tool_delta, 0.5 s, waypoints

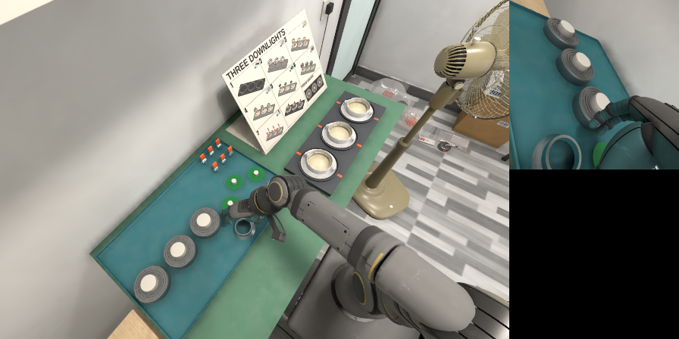R -62 618 204, 0 100 1, -99 0 12, 60, tips 13 3 104, 20 75 105, 6 76 105. Base. Camera 688, -4 86 51, 100 5 0

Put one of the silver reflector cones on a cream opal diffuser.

R502504543499501500501t500500500i500500500m500500500 B500500500
